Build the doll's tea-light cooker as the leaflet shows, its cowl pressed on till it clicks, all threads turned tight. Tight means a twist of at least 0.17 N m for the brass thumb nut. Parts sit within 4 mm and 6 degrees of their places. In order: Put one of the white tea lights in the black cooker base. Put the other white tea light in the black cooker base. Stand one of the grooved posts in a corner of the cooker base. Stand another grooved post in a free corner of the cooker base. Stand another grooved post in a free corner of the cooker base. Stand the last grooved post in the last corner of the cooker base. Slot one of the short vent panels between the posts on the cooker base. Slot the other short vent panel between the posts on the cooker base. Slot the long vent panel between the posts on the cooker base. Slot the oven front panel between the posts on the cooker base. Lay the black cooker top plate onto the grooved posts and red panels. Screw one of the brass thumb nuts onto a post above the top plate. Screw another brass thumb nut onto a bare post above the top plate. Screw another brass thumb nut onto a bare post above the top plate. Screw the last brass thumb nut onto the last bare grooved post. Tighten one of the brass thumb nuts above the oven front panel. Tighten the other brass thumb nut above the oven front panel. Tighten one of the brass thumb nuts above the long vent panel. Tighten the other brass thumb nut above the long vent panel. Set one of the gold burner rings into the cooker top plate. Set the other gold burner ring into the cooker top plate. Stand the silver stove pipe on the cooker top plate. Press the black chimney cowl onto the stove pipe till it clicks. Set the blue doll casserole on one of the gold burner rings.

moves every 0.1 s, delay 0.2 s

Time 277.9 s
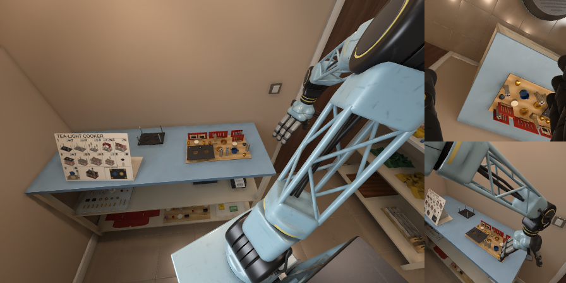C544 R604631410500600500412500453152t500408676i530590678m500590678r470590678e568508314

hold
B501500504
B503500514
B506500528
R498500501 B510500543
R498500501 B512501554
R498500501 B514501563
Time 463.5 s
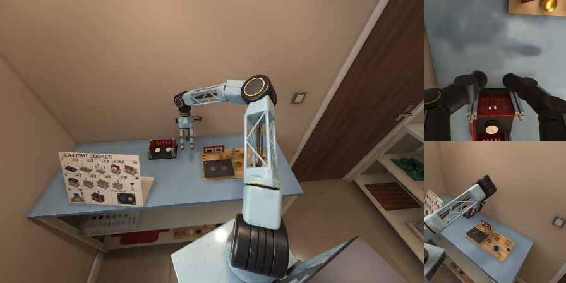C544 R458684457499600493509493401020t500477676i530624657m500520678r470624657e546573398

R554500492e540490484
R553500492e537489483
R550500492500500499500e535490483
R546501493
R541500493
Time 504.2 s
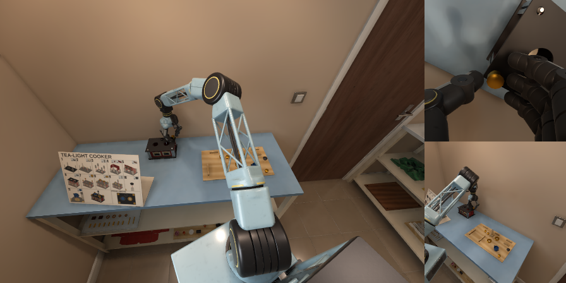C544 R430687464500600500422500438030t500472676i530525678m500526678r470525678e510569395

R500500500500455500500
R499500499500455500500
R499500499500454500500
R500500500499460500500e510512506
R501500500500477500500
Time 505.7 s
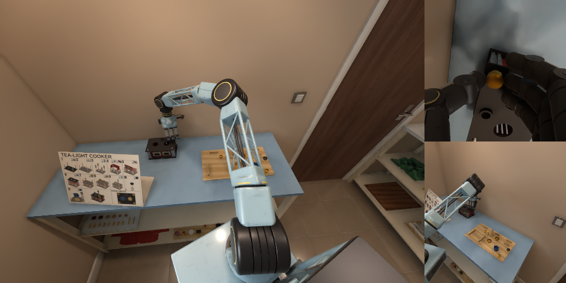C544 R430687464500600500530500405023t500476676i530521678m500522678r470521678e518577400

R500500500500523500500t500511496i500497498m500493497r500496498
R500499500500538500500t500513494i500494498m500492497r500494497
R500499500500545500500t500512495r500496498
R500499499500546500500t500512495m500491497r500497499e492489494
R500499499501546500500t500511496m500490497
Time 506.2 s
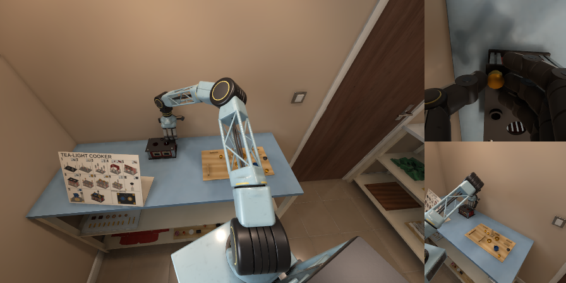C544 R430687464500600500502500400019t500478675i530517676m500521678r470515676e516575398

R500499498501546500500
R500498498500547500500i500499500
R499498498500547500500e489491493
R499499499500546500500t500512496
R499499498501546500500
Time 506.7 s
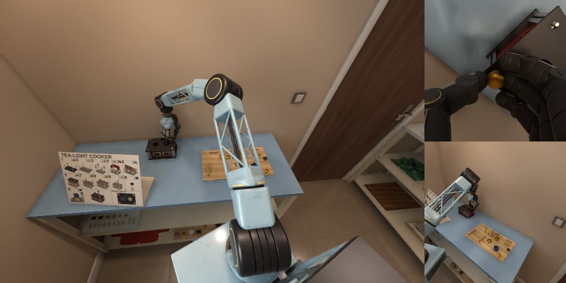C544 R430687464500600500433500426019t500479675i530514676m500521678r470512675e510570395

R499498499501546500500
R499498499500547500500i500499500r500499500
R498499499500548500500m500489497
R498499499500548500500e486492492
R498498499500548500500t500512495
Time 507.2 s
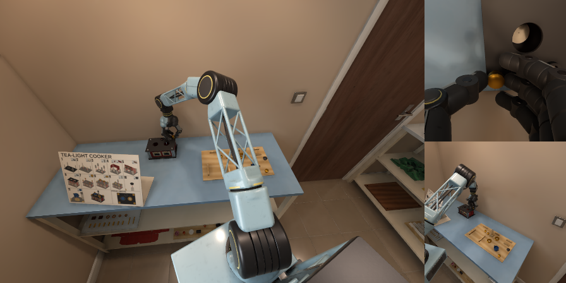C544 R430687464500600500400500509019t500479675i530513676m500521678r470512675e504565391

R498499499500548500500t500513495
R498499499500548500500r500499500
R498498500501548500500
R498499500501548500500
R497498500500549500500e484497491
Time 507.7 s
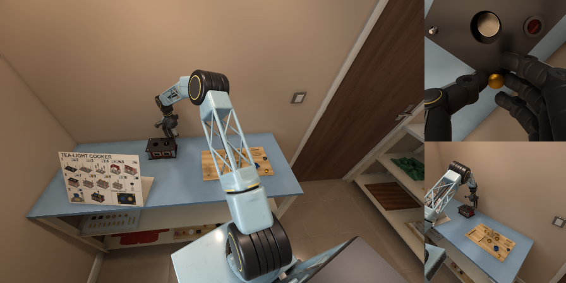C544 R431687464500600500442500582019t500479675i530513676m500521678r470511675e496561387

R498498500500549500500i500499500
R498498501500548500500m500488496
R498498501500534500500
R498499501500515500500
hold
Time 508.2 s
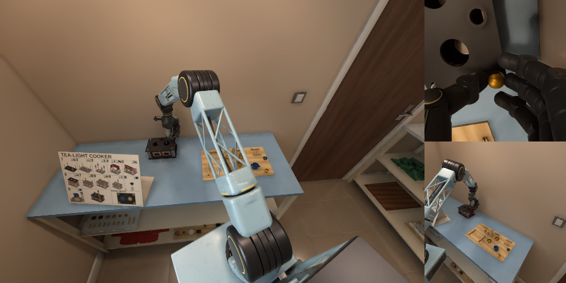C544 R430687463500600500526500597019t500479675i530512675m500521679r470510675e488558382

hold
R500500500500500500500
hold
hold
hold
